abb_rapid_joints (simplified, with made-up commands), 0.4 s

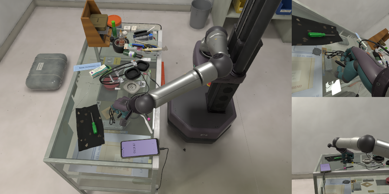R joints -80 72 -66 56 20 66 75, 537 447 749, 8 -5 -100, 84 -53 10, 8, tips 17 30 107, 18 64 107, 6 43 74, -10 40 66, -22 39 60. Torso joints 470. Camera 385 966 1631, 3 -58 -81, -100 -6 0
MoveAbsJ [-80.2,71.7,-66.2,55.8,20.3,65.6,74.6], v10, fine, tool0;
g_MoveTo 8.4;
Set_thumb [17.4,30.2,106.7];
Set_index [17.8,64.1,107.4];
Set_middle [6.5,43.2,74.0];
Set_ring [-9.8,40.2,65.8];
Set_little [-21.5,38.9,59.8];
Set_torso [469.8];

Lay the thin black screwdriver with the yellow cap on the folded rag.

MoveAbsJ [-80.2,72.1,-66.0,56.0,20.4,65.1,74.8], v10, fine, tool0;
g_MoveTo 8.6;
Set_thumb [17.4,30.1,106.9];
Set_index [17.8,64.2,107.4];
Set_middle [6.5,43.4,73.8];
Set_ring [-9.9,40.2,65.7];
Set_little [-21.3,39.0,59.8];
